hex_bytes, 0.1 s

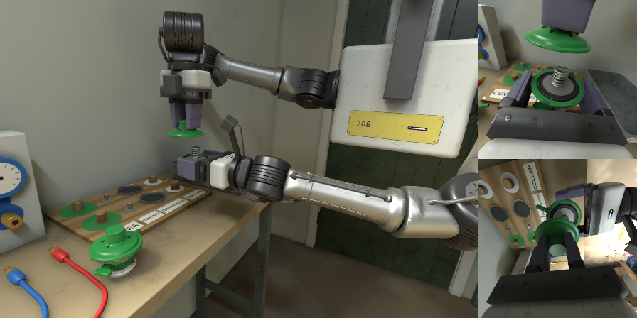R -110 64 513, 0 100 0, 87 -1 -49, 28. L -89 154 512, -87 0 49, 49 0 87, 78. Base. Camera 294, 1 27 96, 100 -4 0

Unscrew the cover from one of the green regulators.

77E71883F800800800FDA80080080080080080045F800800800
